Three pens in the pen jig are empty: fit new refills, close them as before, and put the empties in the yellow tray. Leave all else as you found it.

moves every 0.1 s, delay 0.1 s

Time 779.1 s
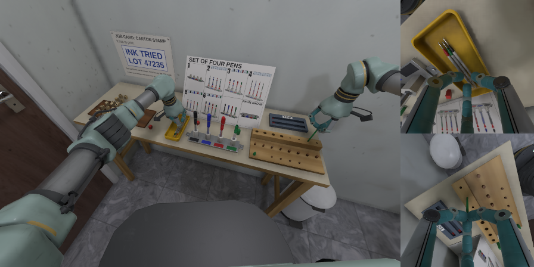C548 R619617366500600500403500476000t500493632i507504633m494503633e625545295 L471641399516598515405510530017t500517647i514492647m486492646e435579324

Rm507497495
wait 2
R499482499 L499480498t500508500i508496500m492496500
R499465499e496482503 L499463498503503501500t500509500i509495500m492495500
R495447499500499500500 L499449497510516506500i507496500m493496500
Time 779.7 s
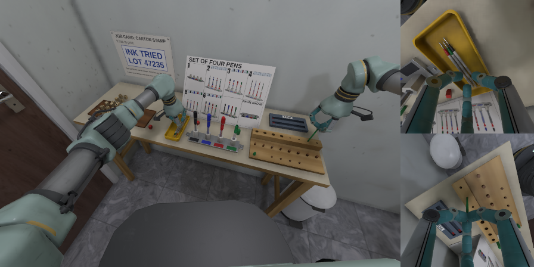C548 R619614366500600500403500476000t500493632i507504632m494503632e625544295 L471637399515598515405510531029t500523647i519489647m481489646e434577324

R489438498500497500500 L499447496519530512500
R473437498500496500500 L499448495525541519500t500501500
R456442499500495500500 L500448495528547523500
R438454500499494500500 L501447495528548528500
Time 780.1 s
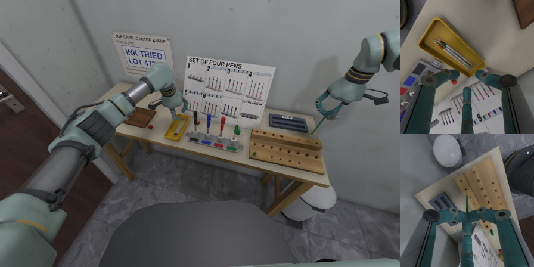C549 R613596359500600501404500472000t500493632i507504632m494503632e624534288 L472621392509594533423485562036t500526647i522487647m478487646e424575316

R426466501499494499500 L502447494527547531500
R419477501499494499500 L506449489526546534500
R416482500500494500500 L512452481525545535500
R415485500500494500500 L524463466525546533500
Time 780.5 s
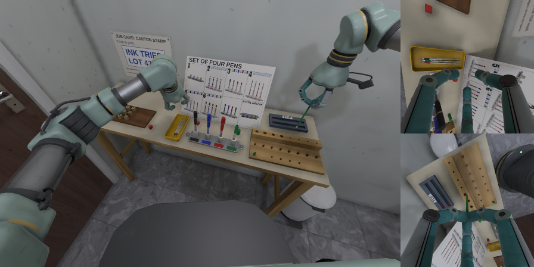C548 R590587360501600500406501466000t500493632i507504632m494503632e617528294 L473604390501582557474445579036t500526647i522487647m478487646e417570316

R415486500500494501500 L537475450525549528500
R415486500500494501500 L546489439525550525500
R414486500500494501500 L551500432526550525500
R415488500500494500500t500504498m508498495e448488532 L554506430528547526500
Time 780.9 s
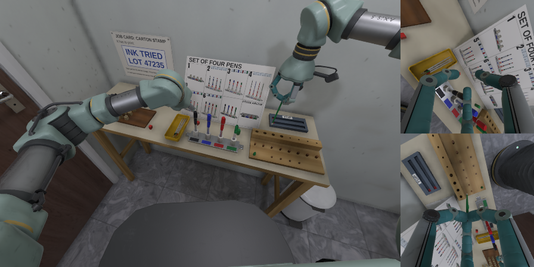C549 R563583361500600500408500460000t500493632i507504632m494503632e606525304 L486598375514565575533426559036t500526647i522487647m478487646e411572313

R417491500500494500500 L555510429531544528500
R430499500500494500500 L555510430535541529500
R446506500 L556512432538537530500
R467509499 L557522446541533531500
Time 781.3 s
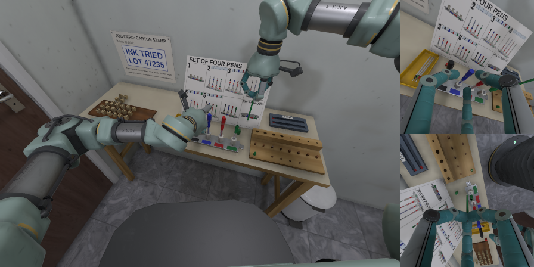C548 R540581368501600500411501454000t500493632i507504632m494503633e591522319 L504601361533544584572431507036t500526647i522487647m478487646e415579320

R483506499500499501500 L558537464544529532500
L554551490546524533500
L547560509547520532500e550508506
L536557517542515527500
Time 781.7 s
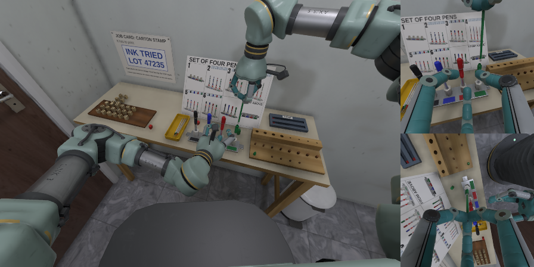C548 R536583368500600500411500454000t500493632i507504632m494503633e588523321 L521614354546517587586469460036t500526647i522487647m478487646e429585321

L526549517533511521500
L515532511521506513500
L507517506511503507500
L502505502
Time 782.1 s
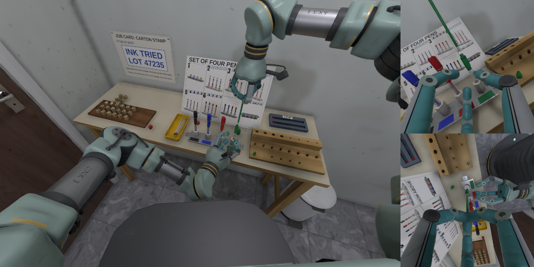C548 R535583368500600500412500453000t500493632i507504632m494503633e588523321 L528627359553500585585499447036t500526647i522487647m478487646e439589321

hold
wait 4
L499499500
hold
hold
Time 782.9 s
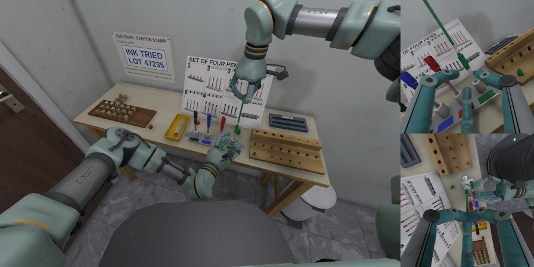C548 R536583368500600500411500453000t500493632i507504632m494503633e588523321 L528627359553500585585500447036t500526647i522487647m478487646e440589321

Rt500503498i492496493m508498494 L499499500
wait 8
R499499499
R499501499
R499504499
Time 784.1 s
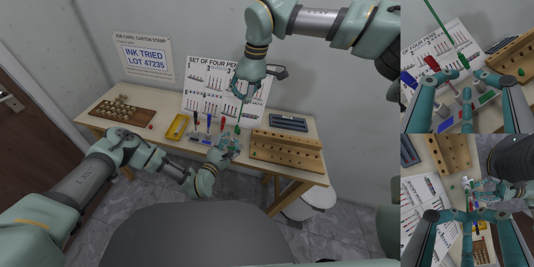C548 R536583368500600500411500453000t500493632i507504632m494504633e588524321 L528628359553500585585500447036t500526647i522487647m478487646e440589321

R499505499
R499506499
R499506499
R499505499
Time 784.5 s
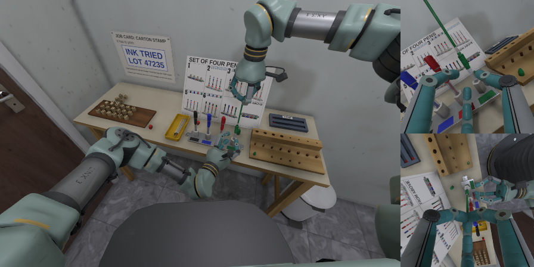C548 R536585369500600500412500453000t500493632i507504632m494504633e588525321 L528628359553500585585500447036t500526647i522487647m478487646e440589321

hold
hold
hold
Rt500502499
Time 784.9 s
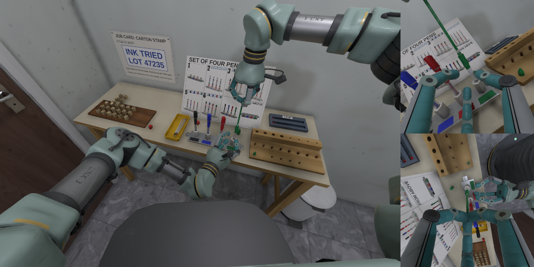C548 R536587369500600500412500453000t500493632i507504632m494504633e588525321 L528628359553500585585500447036t500526647i522487647m478487646e440589321

R499499498
hold
R499505498
R499520499
R500536499
R500549499
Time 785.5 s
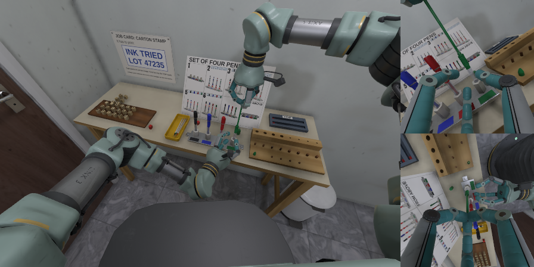C548 R536592369500600500411500453000t500493632i507504632m494504633e588528322 L528628359553500585585500447036t500526647i522487647m478487646e440589321

R500553499
R500552499
R500545499
R500535499
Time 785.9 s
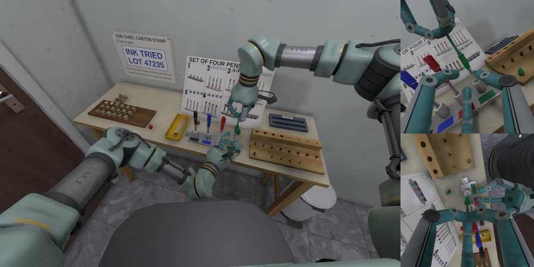C548 R536608369500600500412500453000t500493632i507504632m494504633e589538324 L528628359553500585585500447036t500526647i522487647m478487646e440588321

R499524498
R499513499
R499506498
hold
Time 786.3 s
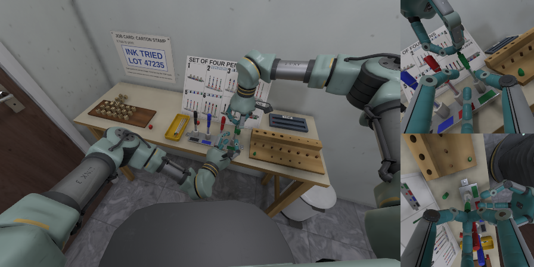C548 R536615369500600500412500453000t500493632i507504632m494504633e589542324 L528628359553500585585500447036t500526647i522487647m478487646e440589321

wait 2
Rt500502500i493496494m507497495
Rt500501500i497498498m503499498
Rt500499500i501500500m499500500
Rt500498500i502501500m498501500
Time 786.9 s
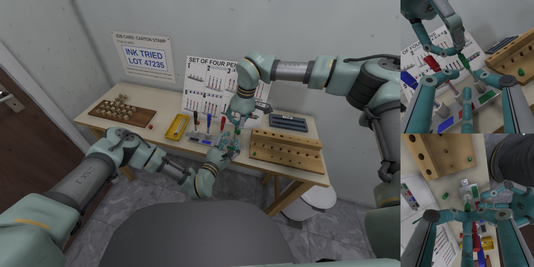C548 R536615369500600500412500453000t500493632i507504632m494504633e589543324 L528628359553500585585500447036t500526647i522487647m478487646e440589321

Rt500496500i503502500m497502500
Rt500496500i504502500m497502500
Rt500495500i504502500m495503500
Rt500496500
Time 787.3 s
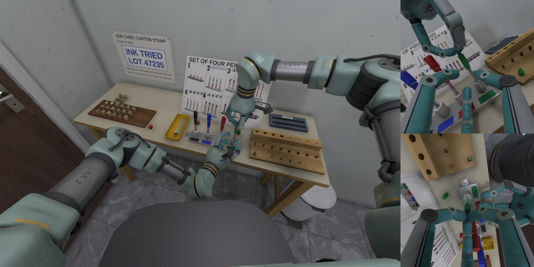C548 R536615369500600500412500453007t500489632i511506632m491506633e589543324 L528628359553500585585500447036t500526647i522487647m478487646e440589321

hold
Rm498501500
R499498499
R499489499
R500477499500499500500t500497501i502501500m498501500
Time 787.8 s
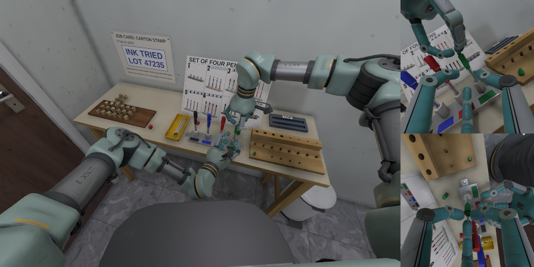C548 R536615369500600500412500453013t500486632i513507632m487508633e589542324 L528628359553500585585500447036t500526647i522487647m478487646e440589321

R505473494500487500500
R513478488500471500500
R521491482500455499500
R527502479500445500500
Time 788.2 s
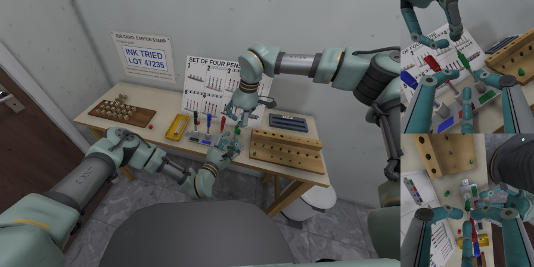C548 R538608367500600500421500439018t500483633i514508632m485509633e593538322 L528628359553500585585500447036t500526647i522487647m478487646e440589321

R530510477500440500500
R531515476500438500500
R529519477500438500500
R527522478500438500500
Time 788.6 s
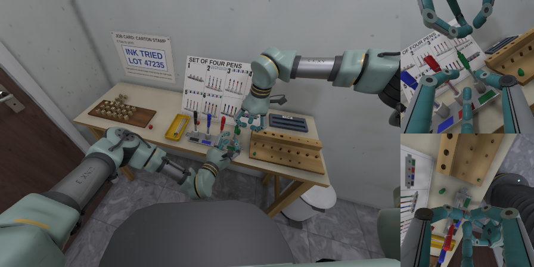C548 R548612360500600500472500404018t500483633i514508632m485509633e602538316 L528628359553500585585500447036t500526647i522487647m478487646e440589321

R523526480500438499500
R520530483500437499500
R515534487500437500500
R511538491500438500500e502511500
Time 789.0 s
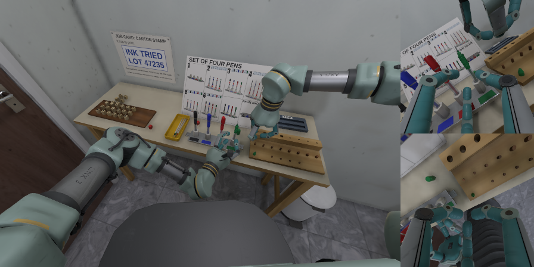C548 R555620355500600500538500408018t500483633i514508632m485509633e608541313 L528628360553500585585500447036t500526647i522487647m478487646e440588321

R506540494500452500500e499515503
R503540496500469500500
R501530497500485500500
R500518498
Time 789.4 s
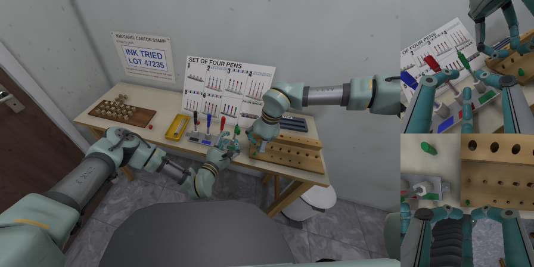C548 R557633353500600500578500437018t500483633i514508632m485509633e608545313 L528628360553500585585500447036t500526647i522487647m478487646e440588321

hold
hold
hold
hold
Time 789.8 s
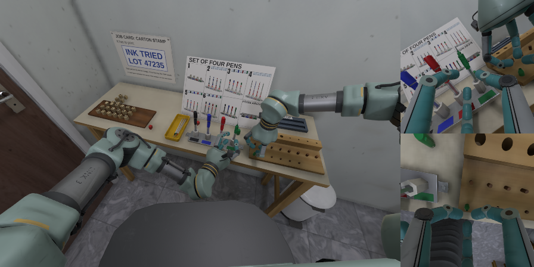C548 R558636346500600500580500440018t500483633i514508632m485509633e608547307 L529628352553500585585500447036t500526647i522487647m478487646e440589314

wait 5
R499508499
R499518499
R499524499
R499523499
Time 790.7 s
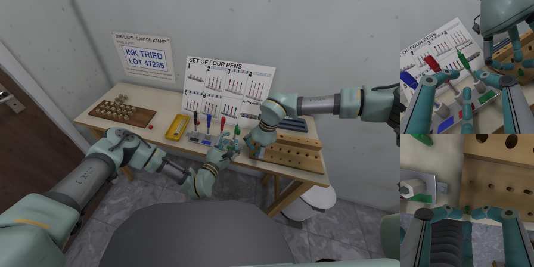C548 R558641346500600500580500440018t500483633i514508632m485509633e608550307 L529628353553500585585500447036t500526647i522487647m478487646e441589314

R499516499
hold
hold
hold
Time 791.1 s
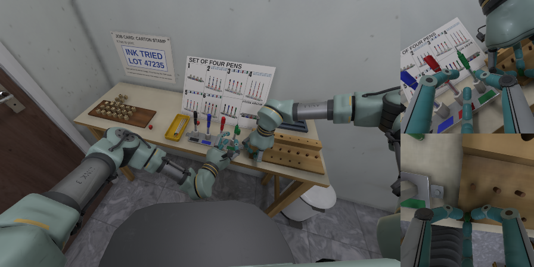C548 R558645346500600500580500440018t500483633i514508632m485509633e607552308 L529628352553500585585500447036t500526647i522487647m478487646e441589314

hold
Rt500506500i496498500m504497500
hold
Rt500506500i496498500m504497500
Rt500505500i496498500m505497500
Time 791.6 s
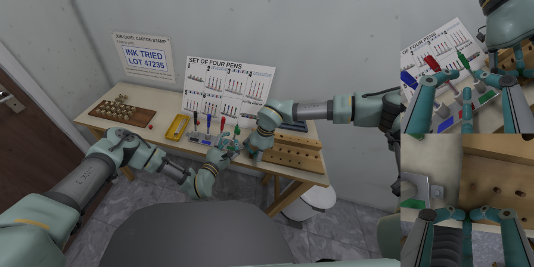C548 R558645346500600500580500440010t500488633i511507633m488506633e607552308 L529628353553500585585500447036t500526647i522487647m478487646e441589314

Rt500502498i498499498m503499498
Rt500505495i492496494m508496493
Rt500509492i488493489m513493488
Ri487492489m513492489
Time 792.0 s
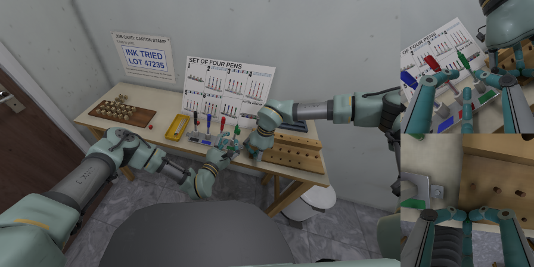C548 R558645346500600500580500440007t500490632i510506632m490506632e607552308 L529628353553500585585500447036t500526647i522487647m478487646e441589314

hold
Ri487493490
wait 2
R499481499
R499463499500498500500
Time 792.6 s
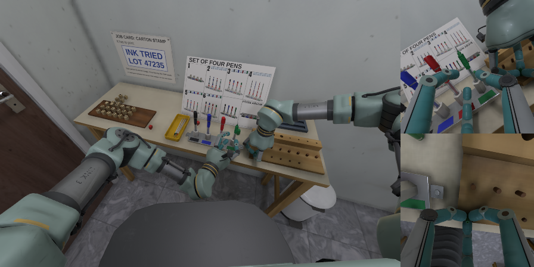C548 R558645346500600500580500440007t500490632i510506632m490506632e607552308 L529628353553500585585500447036t500526647i522487647m478487646e441589314

R498446499500489500500
R498441499500478500500
R495444501500462499500
R492450503500450499500
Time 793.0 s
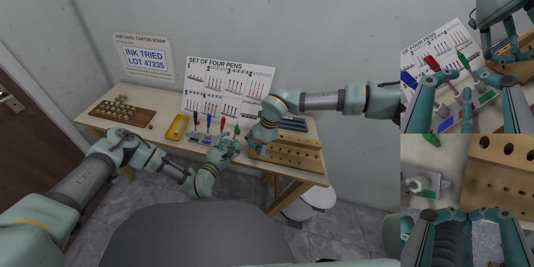C548 R558630346500600500587500451007t500490632i510506632m490506632e609542306 L529628352553500585585500447036t500526647i522487647m478487646e440589314

R487456507500442499500
R482460510500439500500
R478465514499437500500
R474469516499437500500
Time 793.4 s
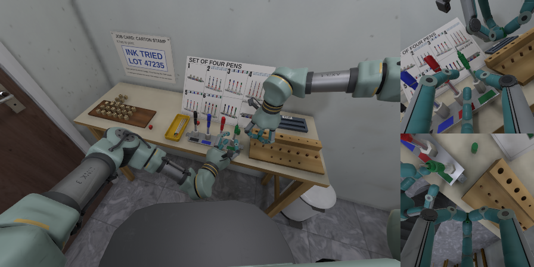C548 R554617349500600500600500509007t500490632i510506632m490506632e604532307 L529628353553500585585500447036t500526647i522487647m478487646e440589314

R471473518500437500500
R469476520500437500500
R467480521500436500500
R467485521500438500500
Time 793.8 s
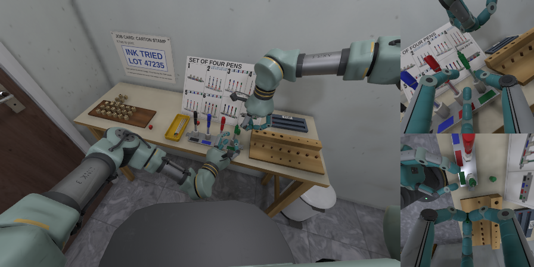C548 R545609355500600500571500570007t500490632i510506632m490506632e595527312 L529628353553500585585500447036t500526647i522487647m478487646e441589314

R472496517500445500500
R478508513501455500500
R487515507501470500500
R493517503
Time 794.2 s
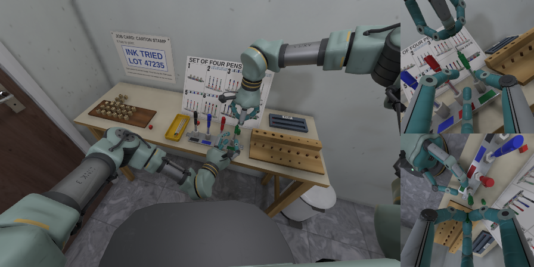C548 R537608361500600500522500598007t500490632i510506632m490506632e587528316 L529628352553500585585500447036t500526647i522487647m478487646e441589314

R498515500
R499513499
R499512499
R499511499500501500500
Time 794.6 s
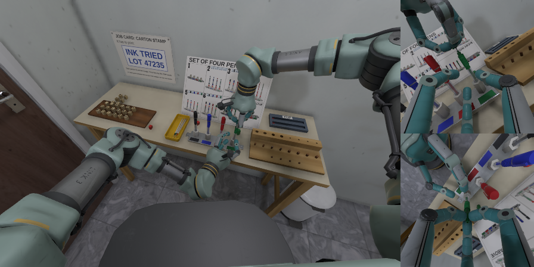C549 R536613361500600500512500599007t500490632i510506632m490506632e586531317 L529628352553500585585500447036t500526647i522487647m478487646e441589314

R499508499500509500500
R499504499500517500500
R499501499500526500500e495501502
R499499499500529500500
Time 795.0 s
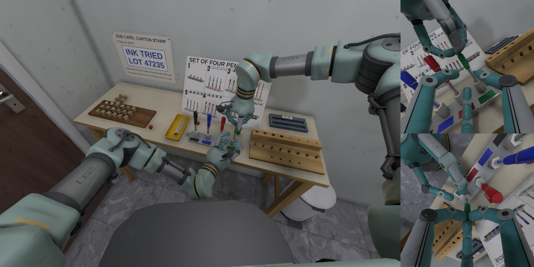C549 R536616361500600500523500597007t500490632i510506632m490506632e586532317 L529628352553500585585500447036t500526647i522487647m478487646e441589314

R499499498500523500500
R499499498500514500500
hold
hold
